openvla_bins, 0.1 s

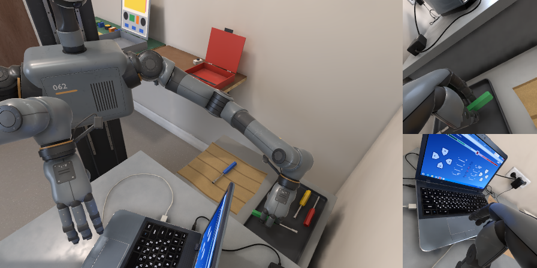R -253 168 529, -7 76 65, 47 60 -65, 96, tips 17 -13 122, 29 106 123, 6 107 125, -18 107 121. L 213 273 774, -6 72 69, 46 -59 66, 14, tips 16 -30 124, 25 -61 125, 6 -60 124, -13 -40 58. Base. Camera 753, 6 -76 -65

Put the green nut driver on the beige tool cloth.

128 128 128 128 128 128 255 128 128 128 128 128 128 128 128 128 128 128 128 122 122 136 132 113 115 0 129 127 128 128 128 128 128 128 128 128 127 128 128 128 128
